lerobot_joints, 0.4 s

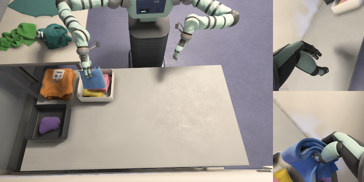R joints 71 94 -52 107 77 -49 57, 609 -365 1013, 34 2 -94, 94 8 34, 6, tips 13 29 104, 17 48 104, 4 48 104. L joints 66 69 -40 135 92 -92 76, 450 143 942, 0 0 -100, -86 50 0, 36, tips 13 -15 105, 18 -64 105, 3 -63 105. Torso joints 175. Base. Camera 1086 -105 1797, -42 -1 -91, 4 100 -3
{"right_j1.pos": 70.6, "right_j2.pos": 94.3, "right_j3.pos": -52.4, "right_j4.pos": 107.0, "right_j5.pos": 77.0, "right_j6.pos": -48.6, "right_j7.pos": 56.6, "right_grip.pos": 7, "right_thumb_x.pos": 12.7, "right_thumb_y.pos": 29.4, "right_thumb_z.pos": 103.9, "right_index_x.pos": 17.2, "right_index_y.pos": 48.2, "right_index_z.pos": 104.2, "right_middle_x.pos": 3.6, "right_middle_y.pos": 48.0, "right_middle_z.pos": 104.2, "left_j1.pos": 65.9, "left_j2.pos": 68.9, "left_j3.pos": -40.1, "left_j4.pos": 134.8, "left_j5.pos": 92.3, "left_j6.pos": -92.3, "left_j7.pos": 75.5, "left_grip.pos": 45, "left_thumb_x.pos": 12.9, "left_thumb_y.pos": -14.7, "left_thumb_z.pos": 104.8, "left_index_x.pos": 17.7, "left_index_y.pos": -63.7, "left_index_z.pos": 105.5, "left_middle_x.pos": 3.2, "left_middle_y.pos": -63.2, "left_middle_z.pos": 105.5, "t1.pos": 175.5, "forward.pos": 0.0, "left.pos": 0.0, "turn_left.pos": 0.0}

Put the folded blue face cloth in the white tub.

{"right_j1.pos": 67.0, "right_j2.pos": 93.2, "right_j3.pos": -52.6, "right_j4.pos": 106.2, "right_j5.pos": 69.7, "right_j6.pos": -44.2, "right_j7.pos": 59.2, "right_grip.pos": 0, "right_thumb_x.pos": 15.1, "right_thumb_y.pos": 47.5, "right_thumb_z.pos": 96.9, "right_index_x.pos": 16.8, "right_index_y.pos": 38.3, "right_index_z.pos": 100.3, "right_middle_x.pos": 4.0, "right_middle_y.pos": 44.9, "right_middle_z.pos": 102.8, "left_j1.pos": 65.9, "left_j2.pos": 68.9, "left_j3.pos": -40.1, "left_j4.pos": 134.8, "left_j5.pos": 92.3, "left_j6.pos": -92.3, "left_j7.pos": 75.5, "left_grip.pos": 45, "left_thumb_x.pos": 12.7, "left_thumb_y.pos": -14.2, "left_thumb_z.pos": 104.8, "left_index_x.pos": 17.7, "left_index_y.pos": -64.4, "left_index_z.pos": 105.5, "left_middle_x.pos": 3.2, "left_middle_y.pos": -63.1, "left_middle_z.pos": 105.5, "t1.pos": 175.5, "forward.pos": 0.1, "left.pos": 0.0, "turn_left.pos": 0.0}
